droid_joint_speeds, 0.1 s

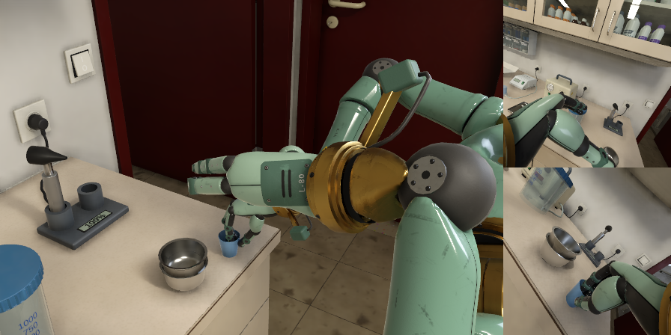R joints 104 17 52 110 -153 -59 115, 463 -21 38, 28 6 -96, 94 20 29, 4, tips 13 30 105, 18 47 106, 4 47 106. L joints 160 95 98 139 104 90 -66, 286 222 358, 55 -69 -46, -78 -63 1, 81, tips 13 10 103, 18 -89 104, 3 -89 105. Torso joints 726. Camera 83 565 591, 44 -74 -50, -86 -51 0

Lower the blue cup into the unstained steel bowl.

[0.00, 0.00, 0.00, 0.00, 0.00, 0.00, 0.00, 1.00, 0.000, -0.032, -0.008, 0.000, 0.000, 0.000, 0.000, 0.038, -0.008, 0.00, 0.00, 0.00, 0.00, 0.00, 0.00, 0.00, 0.00, 0.000, 0.000, 0.000, 0.000, 0.000, 0.000, 0.000, 0.000, 0.000, 0.000]
